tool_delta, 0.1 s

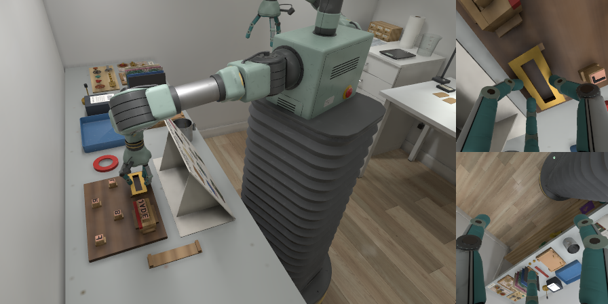R 181 377 1317, 0 100 0, -74 0 -67, 142, tips 0 -82 147, 71 41 147, -71 41 147. L -290 753 806, 0 100 0, -92 0 -39, 43, tips 0 40 147, 21 -13 148, -20 -13 148. Base. Camera 1591, 2 61 79, 100 -4 0

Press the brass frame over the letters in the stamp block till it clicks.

R500500500500500500500 L501500502500500500485t500480495i491514494m509516493 B500500500
